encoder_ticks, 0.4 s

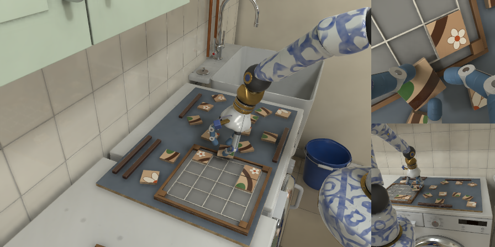R joints -43 30 -49 117 48 34 14, 532 28 69, 29 4 -96, 60 -79 14, 39, tips 0 -30 146, 20 11 145, -25 17 146. Torso joints 518. Base. Camera 307 768 651, 36 -75 -55, -90 -44 2
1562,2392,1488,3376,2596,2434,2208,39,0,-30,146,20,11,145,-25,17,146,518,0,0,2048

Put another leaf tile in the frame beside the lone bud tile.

1490,2451,1466,3343,2607,2428,2381,24,0,-26,145,19,11,145,-20,11,144,518,0,0,2048
